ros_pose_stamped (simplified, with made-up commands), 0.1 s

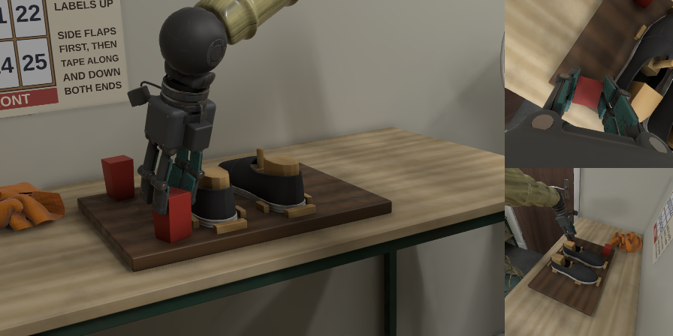R 641 231 94, 34 4 -94, 12 -99 0, 40. Camera -215 736 392, 76 -59 -26, -62 -78 -5
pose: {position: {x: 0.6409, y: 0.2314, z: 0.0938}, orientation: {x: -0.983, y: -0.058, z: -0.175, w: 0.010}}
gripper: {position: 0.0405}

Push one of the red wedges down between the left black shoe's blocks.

pose: {position: {x: 0.6423, y: 0.2302, z: 0.1217}, orientation: {x: -0.983, y: -0.056, z: -0.175, w: 0.010}}
gripper: {position: 0.0287}
